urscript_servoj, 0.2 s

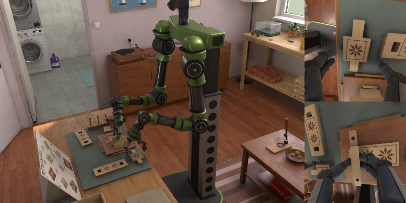R joints -16 4 105 48 -83 103, 512 9 928, 22 22 -95, 8 -97 -21, 12, tips 0 -14 144, 12 14 146, -12 14 146. L joints -15 -13 121 -13 -71 -160, 432 154 896, 0 0 -100, 100 9 0, 97, tips 0 57 146, 12 -56 147, -12 -57 147. Torso joints 679. Base. Camera 746 1570 1996, -26 -84 -47, -94 32 -5
servoj([-0.2799, 0.0750, 1.8303, 0.8299, -1.4467, 1.8016]) # right
rq_move(232) # right
set_thumb([0.000, -0.014, 0.144]) # right
set_index([0.012, 0.014, 0.146]) # right
set_middle([-0.012, 0.014, 0.146]) # right
servoj([-0.2532, -0.2244, 2.1188, -0.2313, -1.2352, -2.7936]) # left
rq_move(59) # left
set_thumb([0.000, 0.057, 0.146]) # left
set_index([0.012, -0.056, 0.147]) # left
set_middle([-0.012, -0.057, 0.147]) # left
set_torso([0.679])
set_base([0.000, 0.000, 0.0000])

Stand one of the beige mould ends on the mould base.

servoj([-0.3549, 0.0994, 1.8372, 0.6861, -1.4665, 1.8619]) # right
rq_move(255) # right
set_thumb([0.000, 0.012, 0.131]) # right
set_index([0.012, -0.009, 0.135]) # right
set_middle([-0.012, -0.008, 0.135]) # right
rq_move(58) # left
set_thumb([0.000, 0.058, 0.146]) # left
